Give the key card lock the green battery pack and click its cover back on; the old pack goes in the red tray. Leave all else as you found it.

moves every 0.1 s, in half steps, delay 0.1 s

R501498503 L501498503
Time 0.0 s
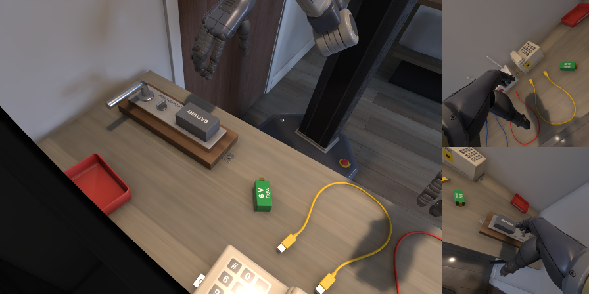C552 R508592380500600500427500431096t515488623i521606624m504606625r487607622l472604602e578592416 L579576299500600500573500569096t515512623i521394624m504394625r487393622l472396602e653577332

B505500506
B516499520
R498502499 B529498536
B538498547
B539498547
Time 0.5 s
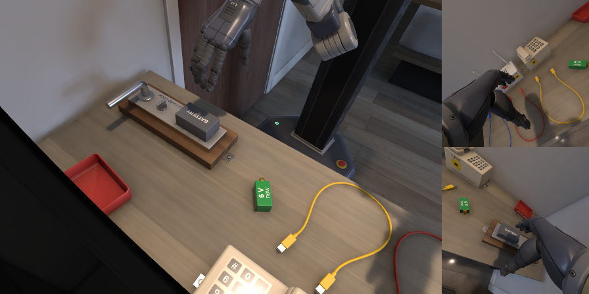C552 R508591367500600500433500426096t515488623i521606624m504606625r487607622l472604602e575592410 L584575292500600500567500574096t515512623i521394624m504394625r487393622l472396602e655577330

B531498537
B516499520
hold
hold
hold
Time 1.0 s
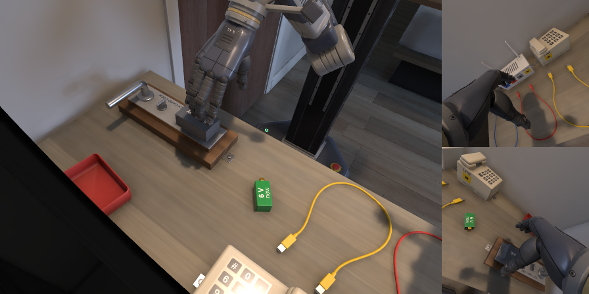C552 R507591351500600500440500420096t515488623i521606624m504606625r487607622l472604602e570592397 L591576283500600500560500580096t515512623i521394624m504394625r487393622l472396602e658577327

hold
hold
hold
hold
hold
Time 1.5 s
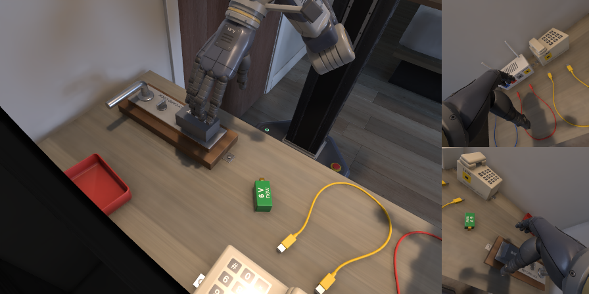C552 R507592351500600500440500420096t515488623i521606624m504606625r487607622l472604602e570592398 L590576283500600500560500580096t515512623i521394624m504394625r487393622l472396602e658577327

hold
hold
hold
Ri501500500r500489501l500498501
Ri502500500m501500500r500458494l502476507
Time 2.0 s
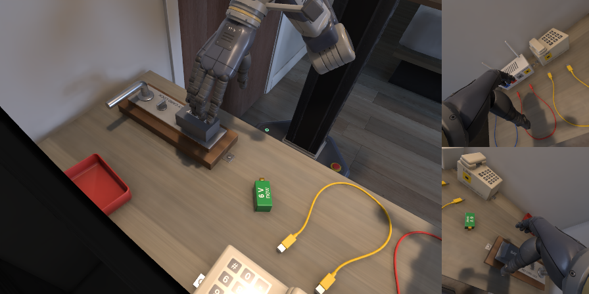C552 R507592351500600500440500420096t515488623i521606624m504606625r487606622l472604602e570592398 L590576283500600500560500580096t515512623i521394624m504394625r487393622l472396602e658577327

Ri502500500m502500500r502437467l506446496
Rm502500500r503450448l507440468
Rl505463455
Rl501489465
Rl500500486
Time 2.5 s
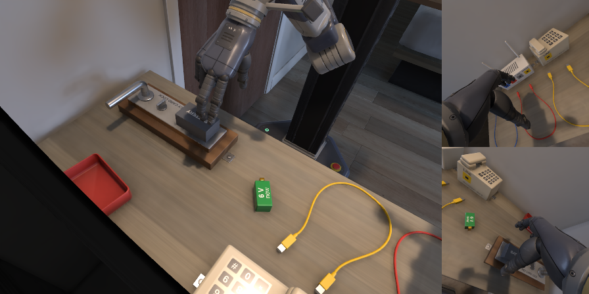C552 R507592351500600500440500420096t515488623i523606624m506606625r490539572l479538570e570592398 L590576283500600500560500580096t515512623i521394624m504394625r487393622l472396602e658577327

Rt500501500i500498501m500499500r500501495l500501494
R488504510t500509501i500488501m500491500
R468512522t500511501i500486501m500488500
R450522532t500514501i501489500m500488500
R438532538t500512500i501497500m500488500
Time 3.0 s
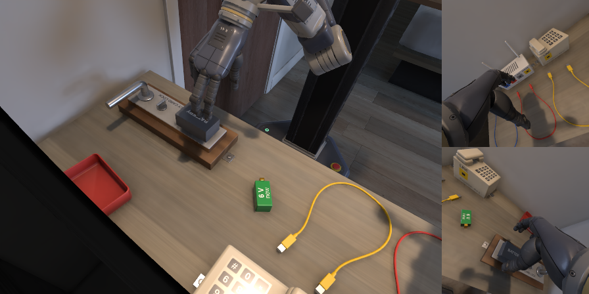C552 R501594354500600500440500420079t515500624i523591626m506595625r490540566l479539560e567594397 L590576283500600500560500580096t515512623i521394624m504394625r487393622l472396602e658577327

R443536536498502499500t500505500i500496500m500495500
R459534526t500504500i500496500m500495500
R478524516
Rt500506500i500501500r500500499
R498500504t501515499i499495500m500494499r500500497l500500498
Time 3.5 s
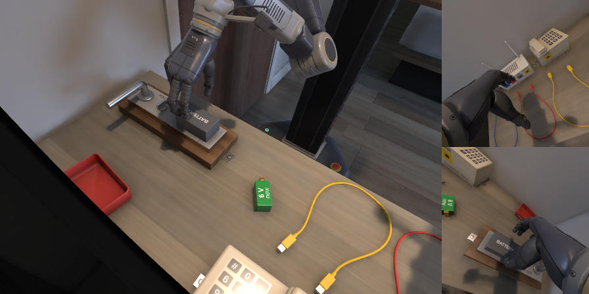C552 R492602360500600500440500420064t515508624i524587626m506587625r490540566l479539560e562598399 L590576283500600500560500580096t515512623i521394624m504394625r487393622l472396602e658577327

Rt500499500i500499500m501500500r499500500l501500500
Rm500501500r500500501
Rl500500501
hold
hold
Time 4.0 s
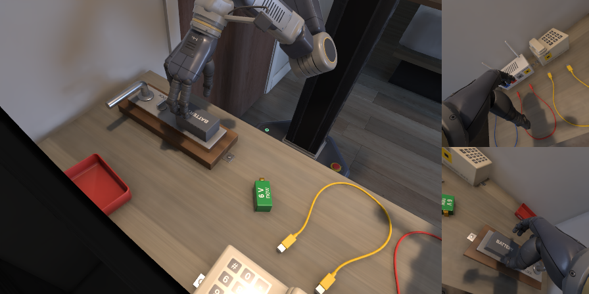C552 R491602360500600500439500420064t515507624i524586626m506586625r490540566l479539560e562598399 L590576283500600500560500580096t515512623i521394624m504394625r487393622l472396602e658577327

hold
R501518503e509506509
R502536501
R502546501
R502550501
R502544501
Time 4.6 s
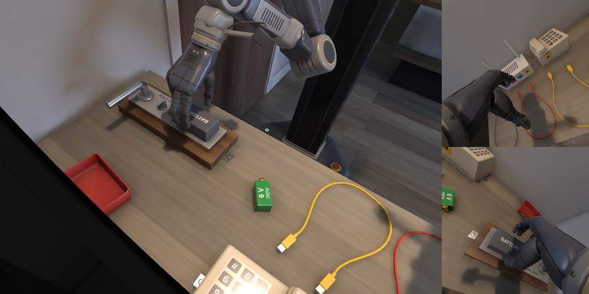C552 R492610360500600500439500420064t515507624i524586626m506586625r490540566l478539560e563602403 L590576283500600500560500580096t515512623i521394624m504394625r487393622l472396602e658577327

R499534502t500505500i500497500m500496500
R499520502t500512500i500489500m500488500
R499508502t500512500i500489500m500488500
R501502503t500511500i500488500m500488500
Rt500499500i500499500m500499500
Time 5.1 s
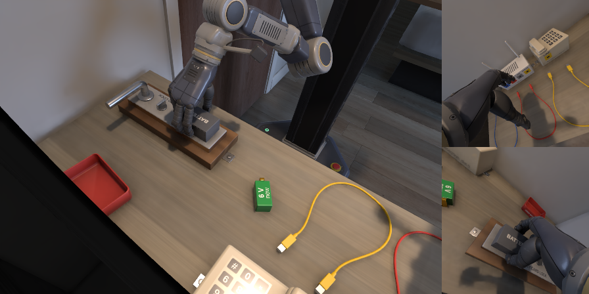C552 R492617359500600500439500420047t515515625i524577626m506577626r490540566l478539560e564606408 L590576283500600500560500580096t515512623i521394624m504394625r487393622l472396602e658577327

Rt502521496i499489498m500490497r500500498l500500498
Rt504543485i498479494m499479492r500500497l501500497
Rt507556473i497470491m499471488r500500497
Ri497471491r500500497l501501497
Rt507555472i497468490m499469487r500500497
Rr500500497l500500498
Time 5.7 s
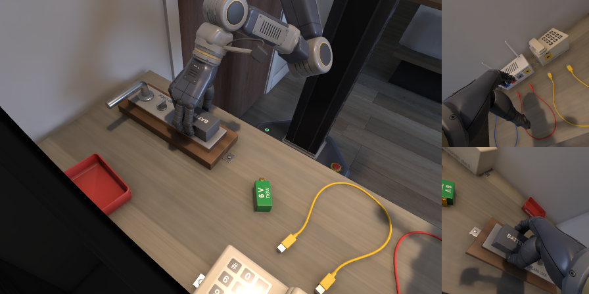C552 R492617359500600500439500420043t515519624i524576625m506577625r490540562l479540556e564606408 L590576283500600500560500580096t515512623i521394624m504394625r487393622l472396602e658577327

Rr500500497l500500498
R498494504
R498488504500500500500i496468489m502469487r500501497l500501498
R498478504
R498466504
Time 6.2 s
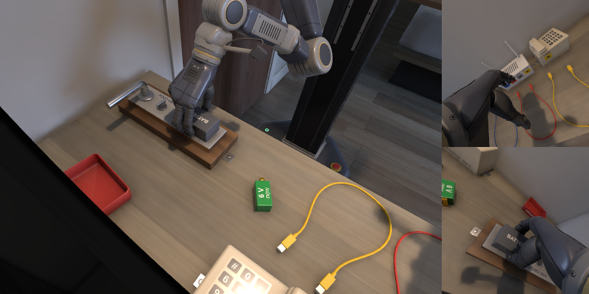C552 R492615359500600500440500420043t515518624i523576625m507576625r490541557l479541553e564605407 L590576283500600500560500580096t515512623i521394624m504394625r487393622l472396602e658577327

R497458501r499501499l500501498e497472467
R492450489
R472460463
R451478439r500502499
R441494427
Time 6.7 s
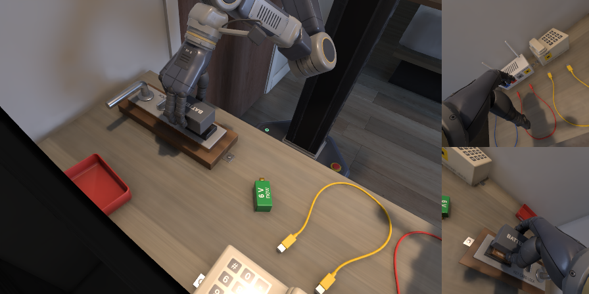C552 R486605351501600500440501420043t515518624i523576625m507576625r490542556l478541551e558596395 L590576283500600500560500580096t515512623i521394624m504394625r487393622l472396602e658577327

R442510425e459468466
R452536439e470486484
R467560458e480508503
R483564480e493522514
R494556495e500524518
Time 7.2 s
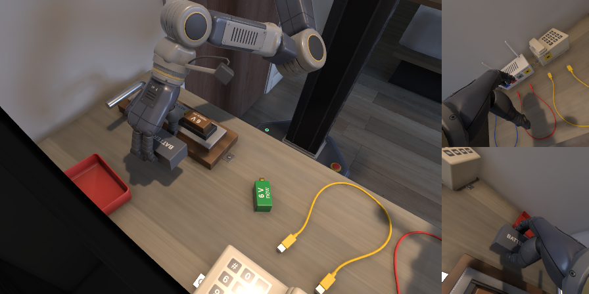C552 R474615337501600500440501420043t515518624i523576625m507576625r490543556l478542551e550593392 L590576283500600500560500580096t515512623i521394624m504394625r487393622l472396602e658577327

R500534500e503516513
hold
hold
hold
R500518504
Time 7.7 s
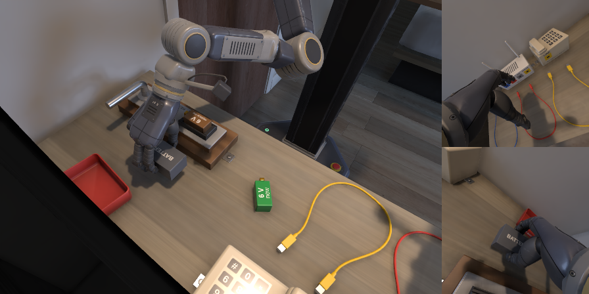C552 R474620336500600500440500420043t515518624i523576625m507576625r490543556l478542551e551595393 L590576283500600500560500580096t515512623i521394624m504394625r487393622l472396602e658577327

R500534504
R501536503
R501528503t505545483i499476494m498476492
R499516502t501517497i500491499m499491498
R499506502t500499500i499501500m501500500
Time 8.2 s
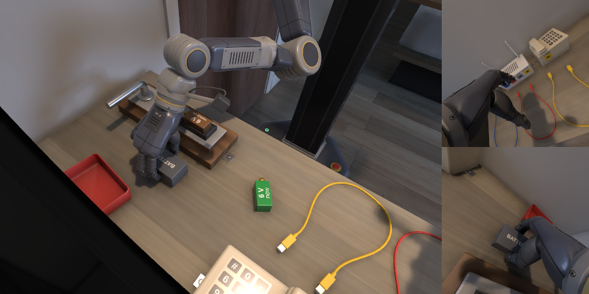C552 R475628336500600500440500420044t515517625i524576626m506576625r490543556l478542551e551599397 L590576283500600500560500580096t515512623i521394624m504394625r487393622l472396602e658577327

Rt500498500i499502500m501502500
Rt500498500i499503500m501503500
Rt500497499i500504500m500504500
Rt500488499i500511500m500511500r500498504l500499503
Rt500490500m499510500r500499503
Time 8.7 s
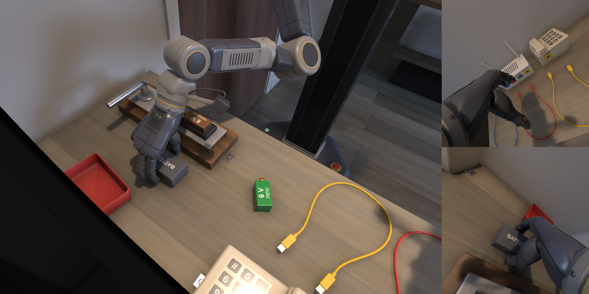C552 R474628337500600500440500420053t515513624i523581626m507581626r490543556l478541551e551599397 L590576283500600500560500580096t515512623i521394624m504394625r487393622l472396602e658577327

R501480503t500495500i500505500m499505500r500498507l501498506
R501452503t500502501i501501500m499499500r500498506l501498507
R502426505t500512500i501491500m500490500r500499506e499466472
R504412509i500489500m500489500e499460468
R518416525t500503500i500490500m500495500e508472480
